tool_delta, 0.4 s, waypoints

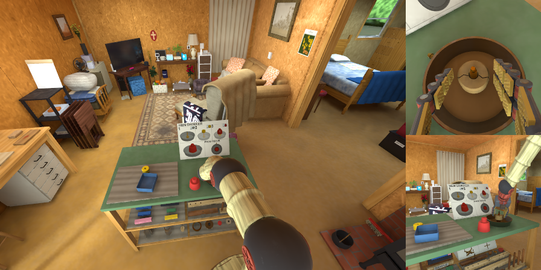R 97 935 733, 30 74 60, 89 0 -45, 68. Camera 1007, 0 63 78, 100 0 0

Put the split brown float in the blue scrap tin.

R496501509501501500500
